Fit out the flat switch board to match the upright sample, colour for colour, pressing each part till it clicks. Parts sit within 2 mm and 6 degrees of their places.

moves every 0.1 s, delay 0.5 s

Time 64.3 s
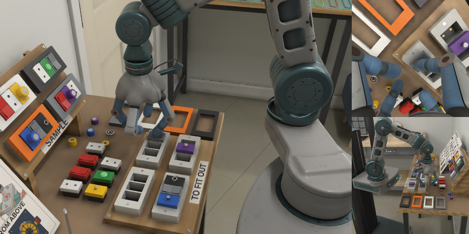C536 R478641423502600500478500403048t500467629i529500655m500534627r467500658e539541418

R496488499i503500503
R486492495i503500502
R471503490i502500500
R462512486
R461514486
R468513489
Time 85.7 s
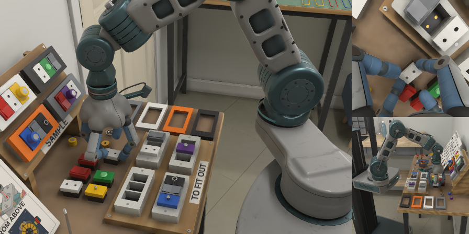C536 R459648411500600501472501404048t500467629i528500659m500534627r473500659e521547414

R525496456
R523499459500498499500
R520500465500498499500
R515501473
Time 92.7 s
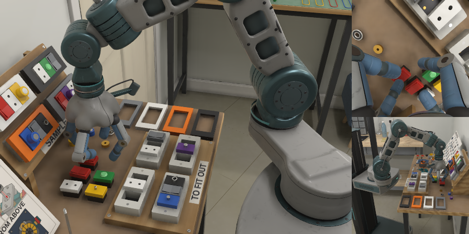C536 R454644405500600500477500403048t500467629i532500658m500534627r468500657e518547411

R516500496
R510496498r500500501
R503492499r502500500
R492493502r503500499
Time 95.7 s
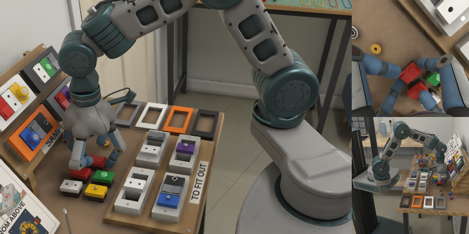C536 R452649406500600500477500403048t500467629i531500659m500534627r469500658e515549411

Ri495500499r506500499
Ri494500498r507500498
hold
hold
R502492500
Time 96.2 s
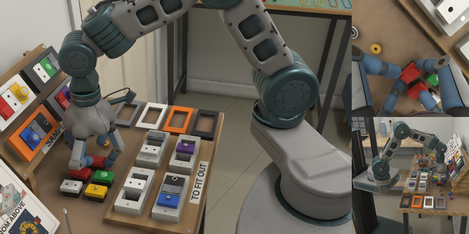C536 R452649406500600500477500403048t500467629i528500659m500534627r472500659e515549411

R504484499
R507478499
R509478498
R511479496
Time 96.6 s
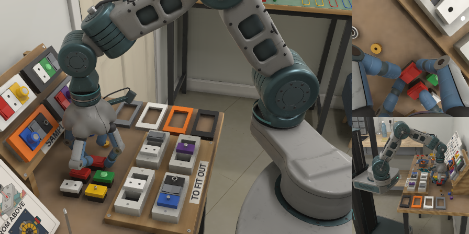C536 R452649406500600500477500403048t500467629i528500659m500534627r473500659e515549411

R513481491
R519484479
R525487466
R528494457500499500500
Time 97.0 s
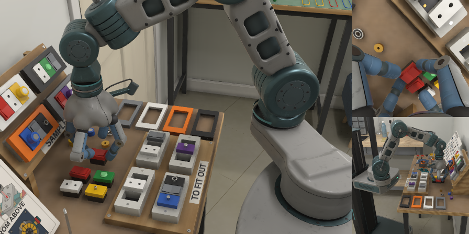C536 R454642405500600500477500403048t500467629i528500659m500534627r473500659e518547411

R527500455
R524503459500499499500
R520503465
R515503475
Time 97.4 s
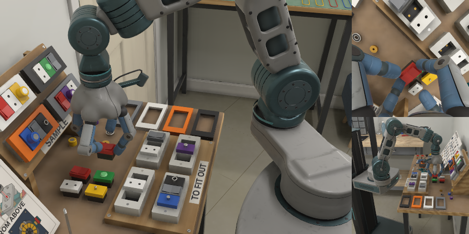C536 R461635399500600500476500403048t500467629i528500659m500534627r473500659e526543411

R510503484
hold
R501500497
hold
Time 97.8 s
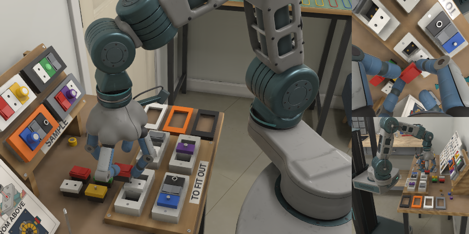C536 R471634382499600501477501403048t500467629i528500659m500534627r473500659e533541407

R500500500
hold
R500502500
R500506500
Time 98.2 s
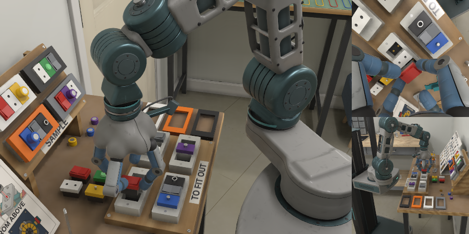C536 R475635376500600501477501403048t500467629i528500659m500534627r473500659e533540405

R500509500
R500510500
R500510500
R500511500
R500509500
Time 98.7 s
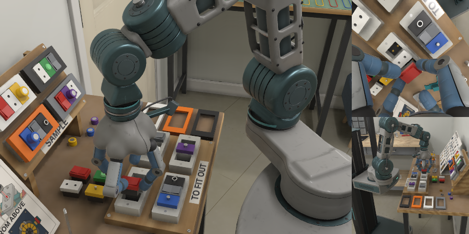C536 R475636375500600500478500403048t500467629i528500659m500534627r473500659e533540405

hold
hold
hold
Ri503500500r497500500
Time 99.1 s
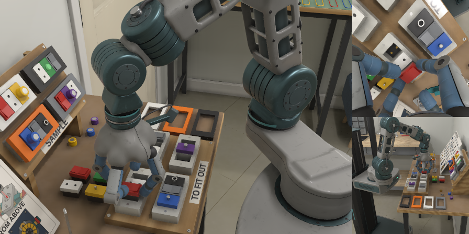C536 R475640375500600500478500403048t500467629i528500659m500534627r473500659e531541404

hold
hold
R500501500i503500500r497500500
Ri503500499
Rr497500499
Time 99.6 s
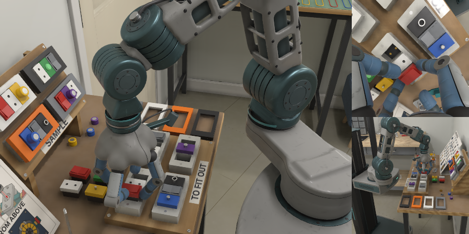C536 R475642375500600500478500403048t500467629i528500659m500534627r473500659e531541404

Rr497500499
Rr498500499
Rr500500499
hold
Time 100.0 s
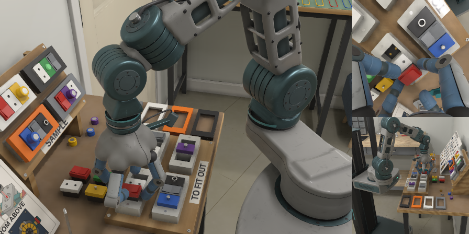C536 R475642375500600500478500403048t500467629i531500659m500534627r469500659e531541404

hold
R500488500
R499478501
R489482503
R479494505
R480502505
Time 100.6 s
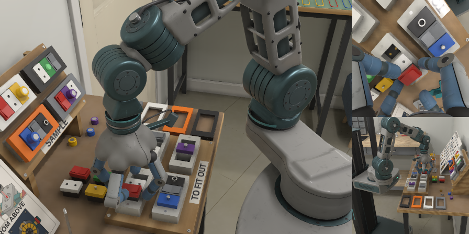C536 R475642375500600500478500403048t500467629i533500658m500534627r467500658e531541404

R487504503
R495509502
R498514500
R501517500
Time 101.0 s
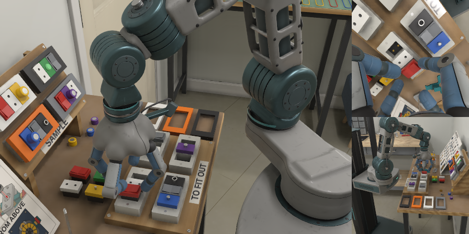C536 R473636376500600500478500403048t500467629i533500658m500534627r467500658e532540405

R502516500
R501512500i503500502
Ri506500504
Ri506500504
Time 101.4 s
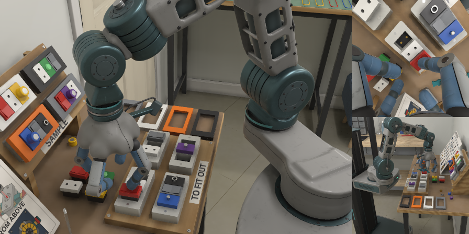C536 R467638377500600500478500403048t500467629i532500658m500534627r467500658e527542403

R499510501
Ri505500504
R499506501
R499499501
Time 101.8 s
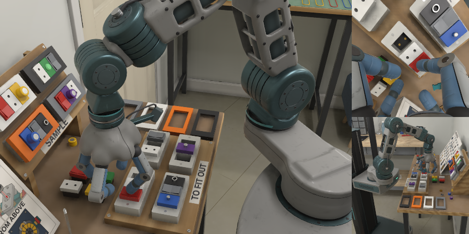C536 R468641377501600500478500402048t500467629i528500655m500534627r467500658e525542403

R499495502500500501500
R500496505500500499500i507500504
R500498509499500496500i506500502
R498501513498500491500i501500500
R497503515497500487500i498500498e477512506
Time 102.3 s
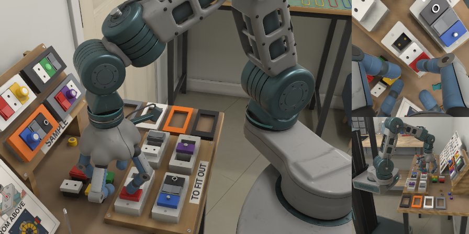C536 R468641377502600500478500402048t500467629i529500655m500534627r467500658e525542403

R498504516496500485500
R499504516496500486500i498500499
R498503514497500488500
R498503511498500490500
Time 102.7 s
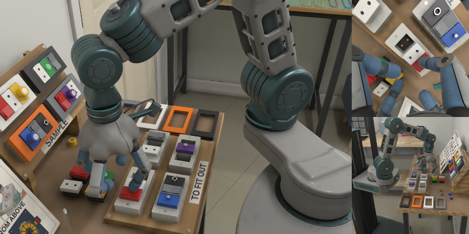C536 R468639379504600499478500403048t500467629i535500660m500534627r467500658e525542404

R499503510499500494500
R500502507499500497500
hold
hold
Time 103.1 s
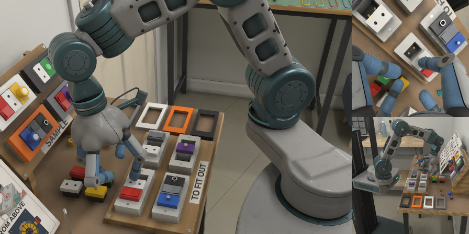C536 R467640385523597495478500402048t500467629i533500658m500534627r467500658e515547407

hold
hold
R500504499
R501507499
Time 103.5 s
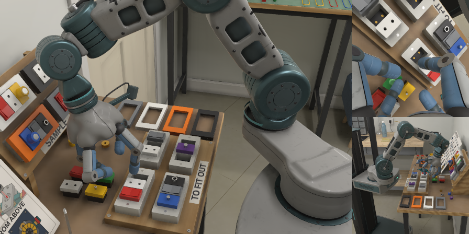C536 R467641389533594493478500402048t500467629i533500658m500534627r467500658e508550409

R501507500
R501505501
R501504505
R501503511r495500502
R501502516r491500503
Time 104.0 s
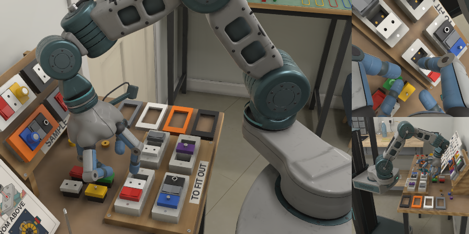C536 R467642389533594492478500402048t500467629i533500658m500534627r467500658e508550409

R501501518r487500504
R501501516r484500504
R501501513r482500504
R501496508r481500504
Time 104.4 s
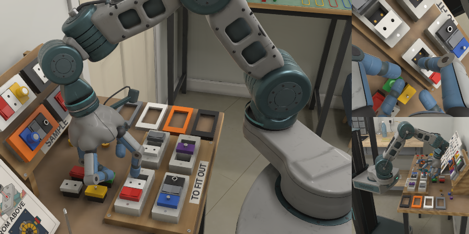C536 R467644390533594492478500402048t500467629i533500658m500534627r471500656e508551409

R500492504
R497494502501500501500
R494498502501500503500r500500501
R491500503502499508500r514500497
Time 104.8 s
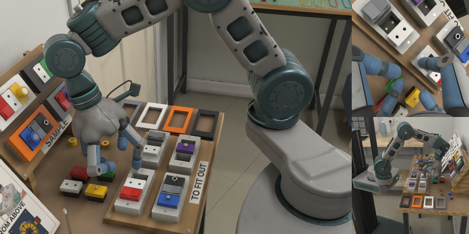C536 R468643396533594492478499402048t500467629i533500658m500534627r470500657e509551411

R490501504503499512500r519500496
R489501503503498515500r512500497
R489501503503498515500r504500499
R489501504503498514500
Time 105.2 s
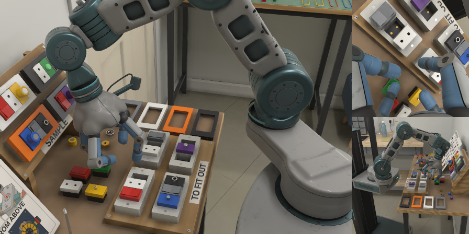C536 R467641398532594493478500402048t500467629i533500658m500534627r454500660e511550412

R492501504503498511500
R493501503502499508500r499500500
R494500502501499505500
R497500501
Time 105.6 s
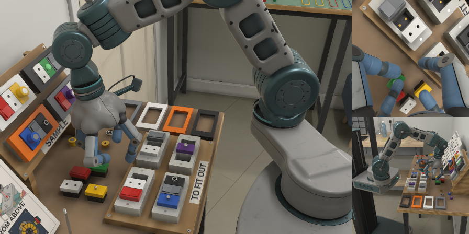C536 R463642400518598496480500402048t500467629i533500658m500534627r468500657e516548411

R499500500
hold
hold
R497502500
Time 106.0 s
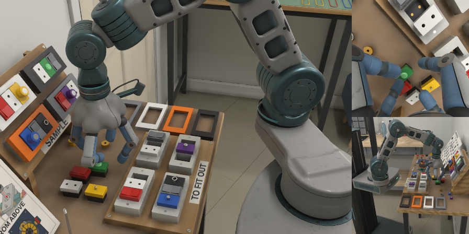C536 R459642401502600500482500402048t500467629i533500658m500534627r468500657e522546411

R494504500500499500500
R492506500
R493507500500499500500
R495508500
R498509500
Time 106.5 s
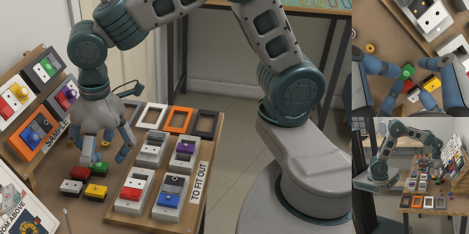C536 R458642401500600500483500401048t500467629i533500658m500534627r468500657e522546411

R500510500
R500509500
hold
hold
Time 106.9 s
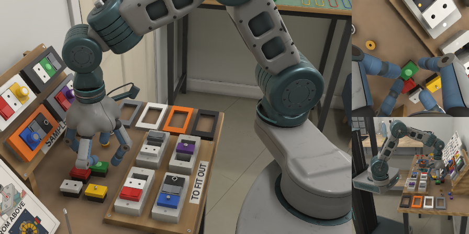C536 R455645401500600500484500401048t500467629i533500658m500534627r468500657e519548410

R500500500
hold
hold
Ri497500501r503500501
